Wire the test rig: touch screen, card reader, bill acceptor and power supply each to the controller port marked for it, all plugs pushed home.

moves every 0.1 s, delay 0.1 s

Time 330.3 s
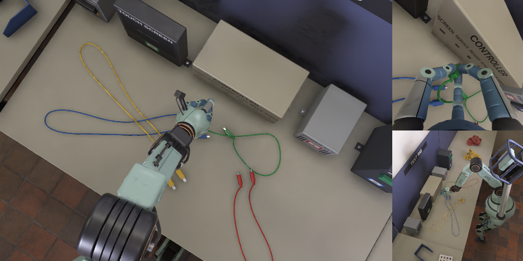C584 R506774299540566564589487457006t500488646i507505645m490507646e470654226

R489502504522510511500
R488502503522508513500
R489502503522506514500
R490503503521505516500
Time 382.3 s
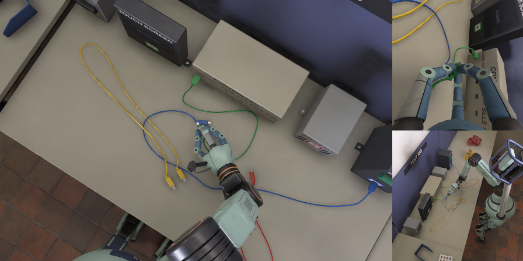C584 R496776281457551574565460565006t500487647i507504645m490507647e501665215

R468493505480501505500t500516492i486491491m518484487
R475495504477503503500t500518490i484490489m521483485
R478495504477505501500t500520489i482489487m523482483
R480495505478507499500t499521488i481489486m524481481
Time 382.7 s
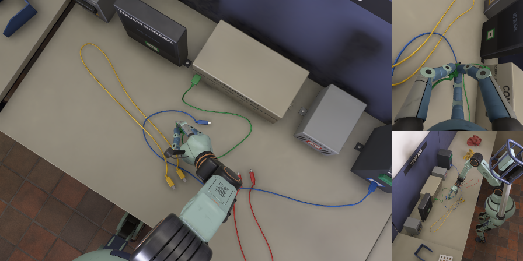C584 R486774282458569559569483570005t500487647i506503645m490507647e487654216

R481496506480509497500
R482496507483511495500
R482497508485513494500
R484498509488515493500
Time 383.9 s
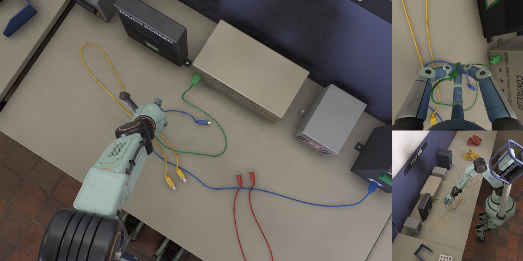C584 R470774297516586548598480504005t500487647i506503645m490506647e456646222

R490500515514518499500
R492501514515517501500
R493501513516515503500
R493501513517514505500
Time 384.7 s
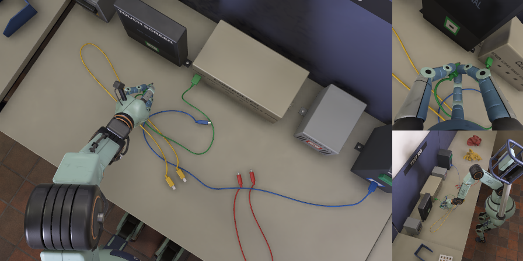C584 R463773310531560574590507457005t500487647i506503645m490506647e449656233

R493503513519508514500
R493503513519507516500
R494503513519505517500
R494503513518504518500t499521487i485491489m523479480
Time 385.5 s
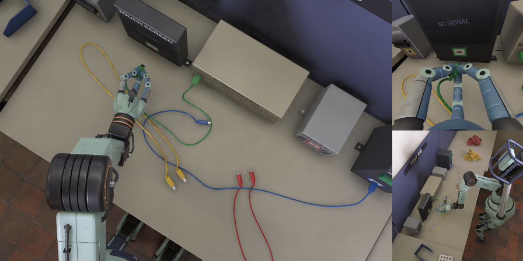C584 R457776322519529594562571466005t500487647i506503645m490506647e450674245

R500508512513500517500t500520489i479488484m526485481
R503509512511500514500
R505510512509500510500
R504507509506500506500t500517491i482490487m522485485
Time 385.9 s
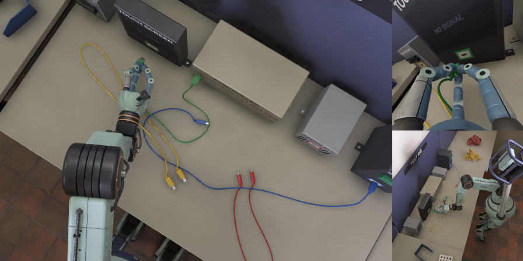C584 R458779328515516598545587479004t500488646i506503645m491508647e453685250

R501503504t500514493i486492490m517487488
Rm517487488
R500500500
hold
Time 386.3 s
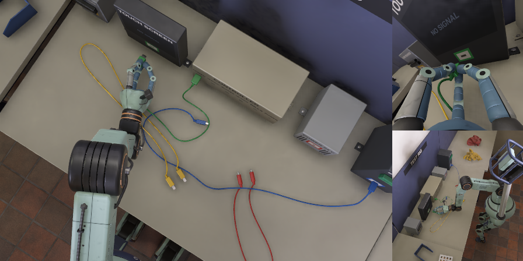C584 R459780329514514598543588481005t500487647i506503645m491508647e453687251

hold
hold
R504504506503502501500
R508508512505503502500
R509508514505503502500
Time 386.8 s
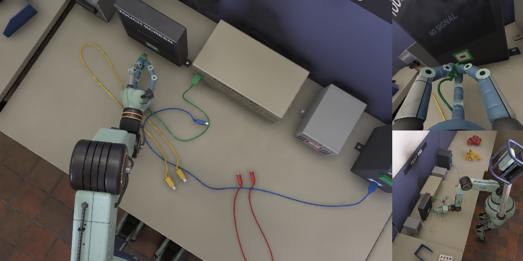C584 R461782333517510598541590484005t500487647i506503645m491508647e453691252

R508504513
R506502510
R505500506501500500500
R503500503
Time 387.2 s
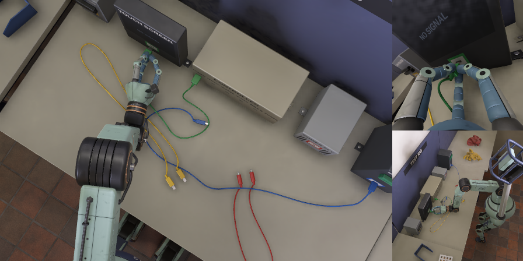C584 R463783336518508598540590485005t500487647i506503645m491508647e455694253

R502501502501500499500
R501500501500499498500
R501500500499498498500
R501500500500499500500
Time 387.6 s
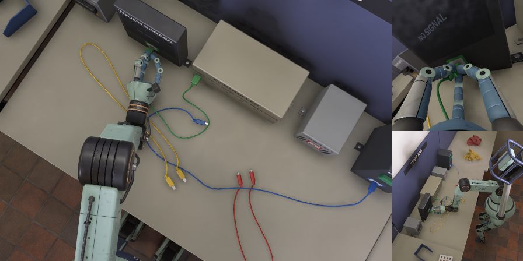C584 R464783337516508598542589486005t500487647i506503645m492508647e456695253

R499501501502500503500
R499500502
R500500501500500500500
hold
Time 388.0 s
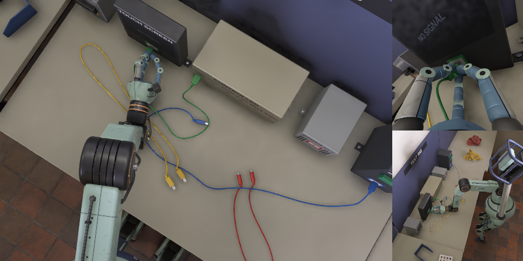C584 R464783337516507598540591487004t500487647i506503645m492508647e456695253

hold
R499501501503502503500t500517491i483491488m520485486
R498501502507505505500t500520489i480489485m523483482
R498501503507506504500t500520488i480489484
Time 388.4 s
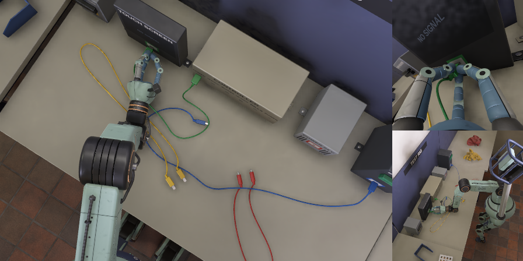C584 R463783337519503598536593490004t500488647i505503645m492508647e454698254

R499501503503505500500t500521488i478488483m525482480
R500498503496502494500t500523485i476486479m528480476
R501496503491498490500t500526483i473485476m530479473
R502497504494496493500t500527482i472484474m531478471
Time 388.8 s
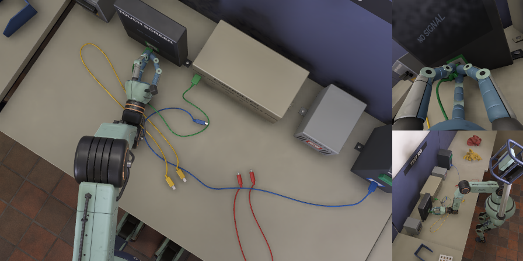C584 R464783337522506597544589485003t500489646i505503644m493509646e452697254

R501500504500497498500t500526483
R500501504503499502500
R500500504503501504500
R500500505502501503500
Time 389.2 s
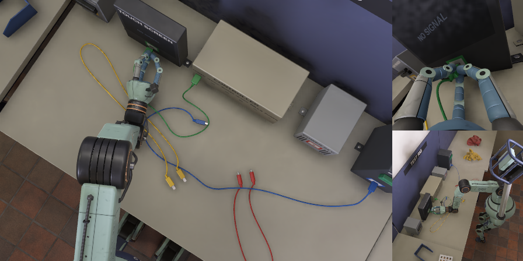C584 R464783337521504598541590487003t500489646i505503644m494509646e453697254

hold
hold
R500501504504501506500
R500501503506501511500
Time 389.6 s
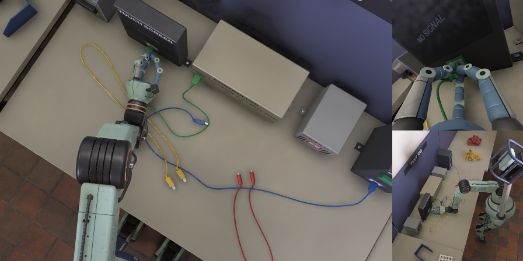C584 R464783337522502597537592490002t500489646i505503644m495509646e453699254

R501500503504499509500
R502500504500498503500
R501500505499499497500
R500500505500502494500
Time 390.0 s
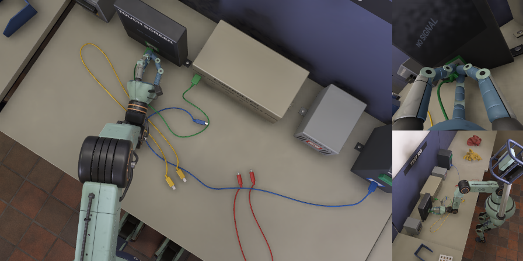C584 R464783338521501598532594492002t500489646i505503644m496510646e454700254

R499499505498503495500
R499499506496503497500
R500499506499500500500
R501500505502498503500
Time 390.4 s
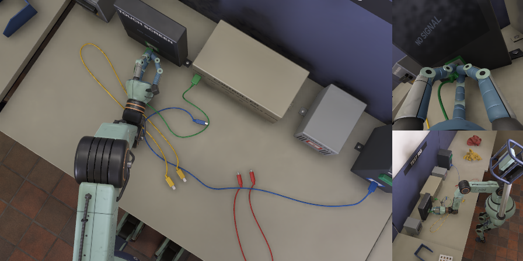C584 R464783338524502597535593489002t500489646i505502644m496510645e452699254

R501500505502498503500
R500500505
hold
hold
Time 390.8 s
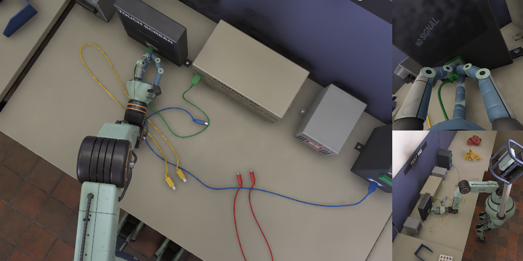C584 R464783338523501597533594491002t500489646i505502644m497510645e453699254

R499500503t500523486i475486479m524478477
R499500501t500518490i481490486m518481484
R500500500t500514493i485492491m513484489
Rt500511494i488494493m510486491
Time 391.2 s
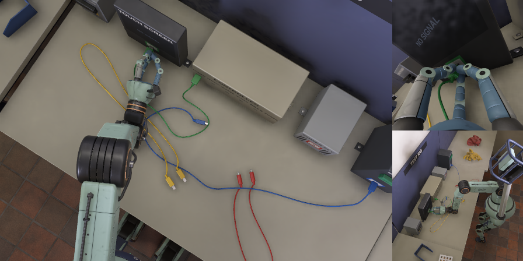C584 R464783337523501597533594491003t500488646i505502644m496510645e453699254

R500500501t500510496i491496495m508488494
Rt500509496i493497496m506489495
Rt500508497i494498497m505490496
Ri495498498m504490496
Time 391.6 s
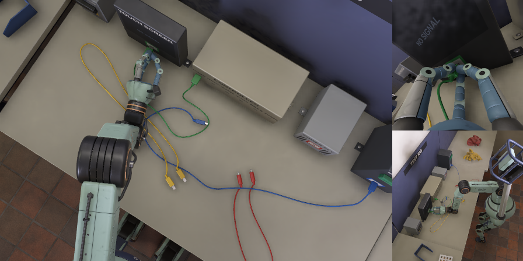C584 R464783337523501597533594491003t500487647i505502645m495510646e453699254

Rt500507497
Ri496499498m504491497
Rt500507497m505493497
R500500500t500505498i499500499m502495498
R499500499t500500499i504503501m496498499
Rt500497499i508505501m493500500
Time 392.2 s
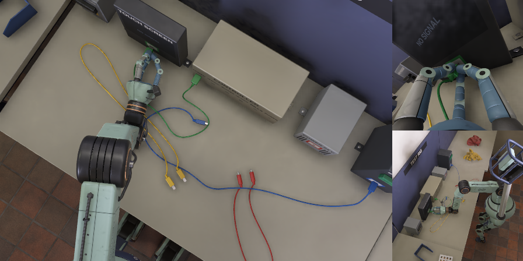C584 R464783337523501597533594491005t500487647i506503645m494510646e453699254

R499500500500500499500i508506501m492500500
R497499501498500496500i505504501m493499500
R495499503496500493500m495498500
R496499503496500494500m498498500
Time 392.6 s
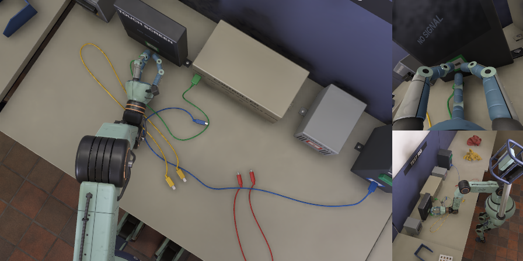C584 R462783338523503597539591488016t500484646i513508646m486509646e452698254

hold
hold
hold
Rt500504500i496498500m503498500
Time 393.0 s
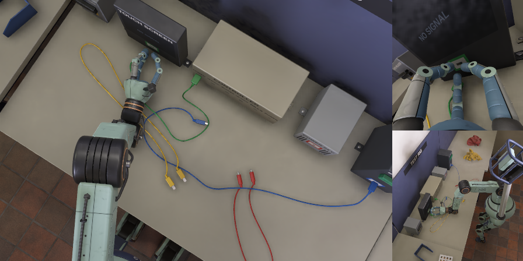C584 R462783338523504597540591487016t500484646i514508646m486508646e452697254

hold
Rt500504500i496497500m504498500
Rt500504500i496497500m504498500
Rt500504500i496497500m504498500
